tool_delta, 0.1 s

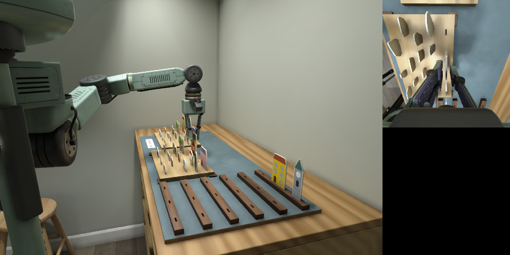R 7 252 934, 0 100 0, 96 0 26, 16. Base. Camera 369, 0 23 97, 100 1 0

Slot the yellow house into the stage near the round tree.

R499501477500500500500
